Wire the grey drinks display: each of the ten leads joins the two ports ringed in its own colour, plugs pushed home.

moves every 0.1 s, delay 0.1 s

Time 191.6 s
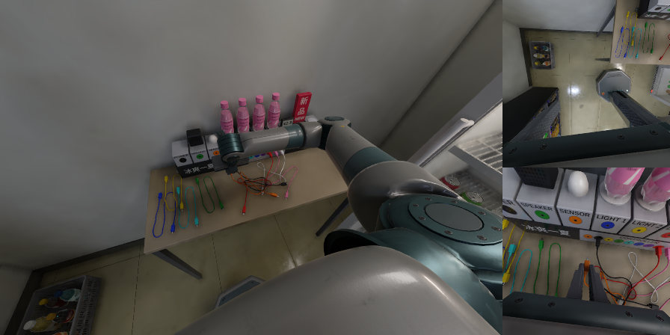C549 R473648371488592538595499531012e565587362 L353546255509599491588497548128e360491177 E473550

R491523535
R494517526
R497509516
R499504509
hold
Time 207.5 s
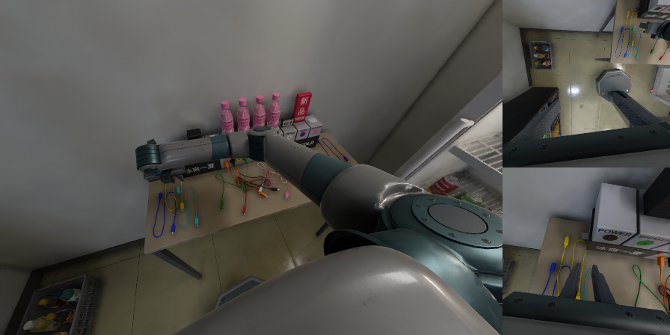C549 R417649360488592538595499531027e509589353 L354546255509599491588497548128e360491178 E473550

R491517496
R497510498
R500505499
hold
hold
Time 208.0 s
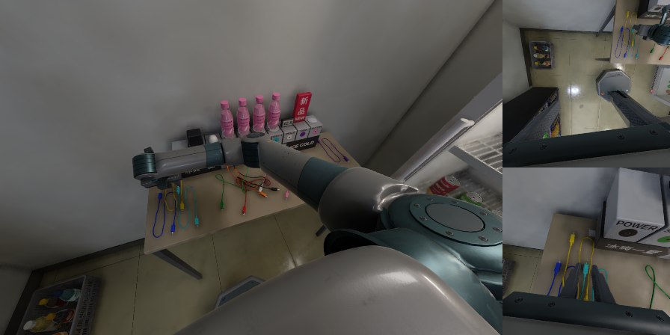C549 R412657358488591539595500531027e504593349 L354546255509599491588497548128e360491177 E473550

R501499499
hold
hold
R502505499500501500494
R503511499
R503519498
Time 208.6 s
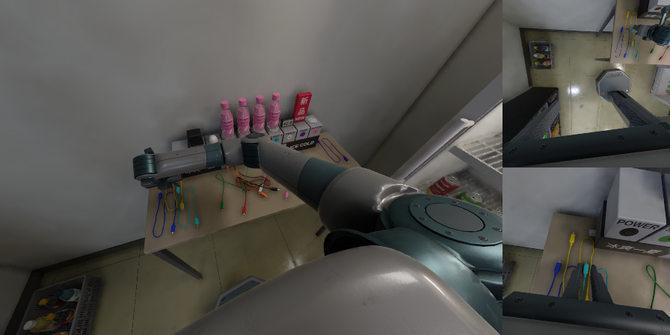C549 R412657358487591539595500531021e504593349 L354546255509599491588497548128e360491177 E473550

R503523499
R502522499
R502517499
R501510499
hold
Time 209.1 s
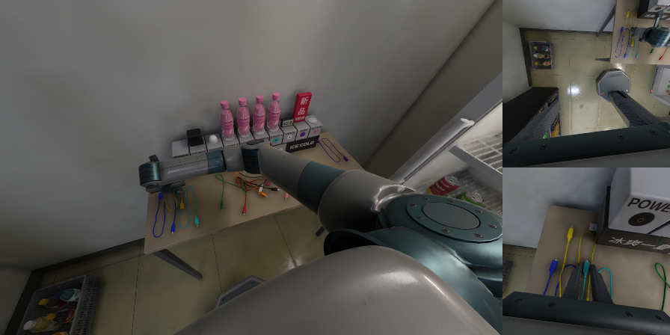C549 R412666357488591539595500531021e504598346 L354546255509599491588497548128e360491177 E473550

hold
hold
R501500500500501500479
hold
hold
hold
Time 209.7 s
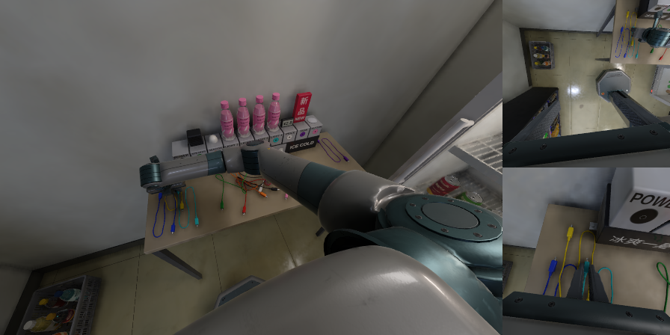C549 R412667357488591539595500530012e504598346 L354546255509599491588497548128e360491178 E473550

hold
hold
R502489500
R503475500e502486508
R504454500e501476513
R505439500e501470515
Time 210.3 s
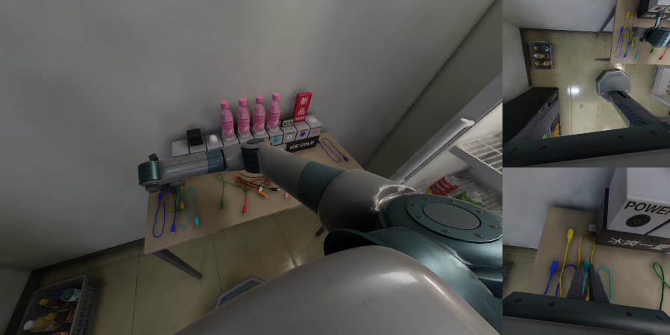C549 R412663357488591539595500530012e504597347 L354546255509599491588497548128e360491177 E473550

R507430501500500500500e501466516
R510428502e502464516
R520431506e512466519
R531438511e522470521
R547454517e538479523
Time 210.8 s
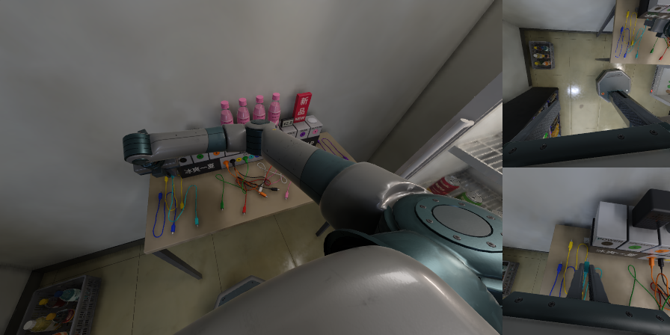C549 R417635359487591539595500530012e506584354 L354546255509599491588497548128e360491178 E473550

R558471522e551487523
R566490524
R569502525
R570510525
R569512525500499500500
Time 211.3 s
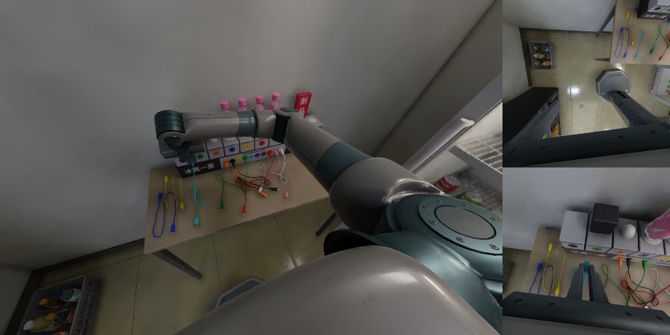C549 R440627368487591539595500530012e527579363 L354546255509599491588497548128e360491177 E473550

R569513525e574503505
R570513525
R570514525
R570514525
R569515526
